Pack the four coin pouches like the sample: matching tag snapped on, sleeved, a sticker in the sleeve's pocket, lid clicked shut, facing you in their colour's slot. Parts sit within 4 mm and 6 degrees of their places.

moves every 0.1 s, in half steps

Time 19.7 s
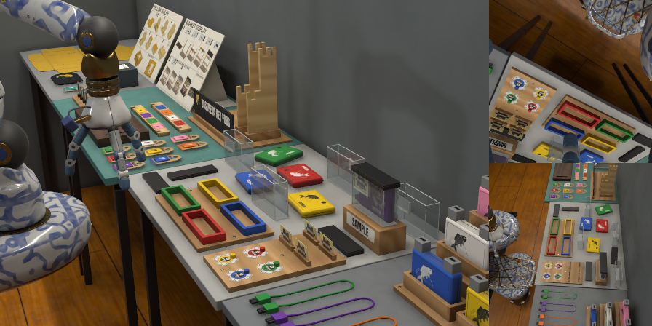C521 R430627582500600500457500590142t500418647i571541647m429541647e357543611

hold
R500494500
R500480500e500482500
R500468500e502464500
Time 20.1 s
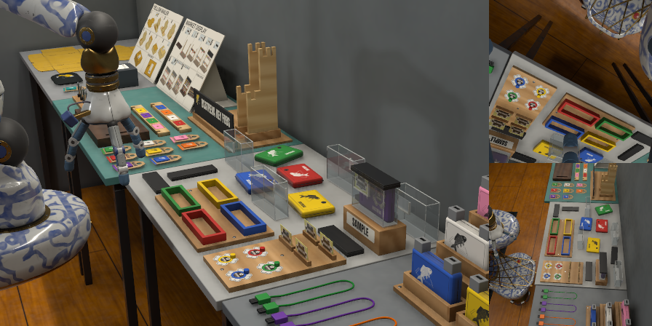C521 R430624582500600500457500590142t500418647i571541647m429541647e356542611

R500466500e502460500
R500476500e502472500
hold
hold
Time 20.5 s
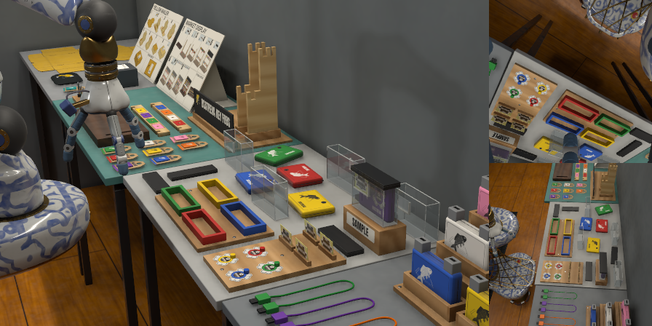C521 R430620582500600500457500590142t500418647i571541647m429541647e357535611

hold
hold
hold
B503503500
B509510499
